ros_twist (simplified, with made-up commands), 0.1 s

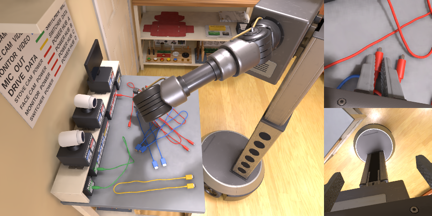R 293 -120 512, 0 0 -100, 0 -100 0, 110. L 508 402 16, 65 -6 -76, -9 -100 0, 11. Base. Camera -53 916 924, 39 -50 -78, -80 -60 -1

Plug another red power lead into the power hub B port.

right_twist: {linear: {x: 0.000, y: 0.000, z: 0.000}, angular: {x: 0.00, y: 0.00, z: 0.00}}
right_gripper: {position: 0.110}
left_twist: {linear: {x: 0.000, y: 0.001, z: 0.079}, angular: {x: 0.00, y: 0.00, z: 0.00}}
left_gripper: {position: 0.000}
cmd_vel: {linear: {x: 0.000, y: 0.000}, angular: {z: 0.00}}
